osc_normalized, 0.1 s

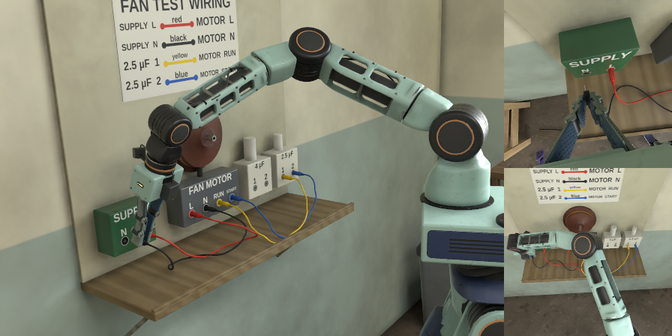R 694 169 120, 39 -14 -91, -31 -95 1, 11. Camera 96 1273 588, 28 -92 -26, -96 -28 -5

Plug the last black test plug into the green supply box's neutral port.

[0.033, -0.018, -0.020, 0.007, -0.001, -0.053, 1.00]
